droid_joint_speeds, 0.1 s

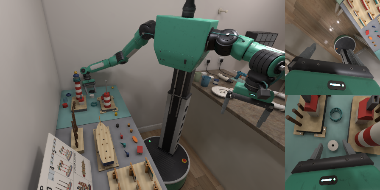R joints -14 45 28 49 79 -88 -128, 263 -707 52, 18 52 -83, 95 -32 1, 68. L joints 45 78 -37 122 87 -102 40, 444 419 451, 0 0 -100, 0 -100 0, 110. Torso joints 904. Base. Camera 1039 357 782, -73 -47 -50, -57 82 7

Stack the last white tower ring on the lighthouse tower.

[0.01, 0.00, -0.01, -0.01, 0.00, 0.00, 0.00, 0.38, 0.00, -0.01, 0.00, -0.01, 0.00, -0.01, 0.00, 0.00, 0.000, 0.000, 0.000, 0.00]
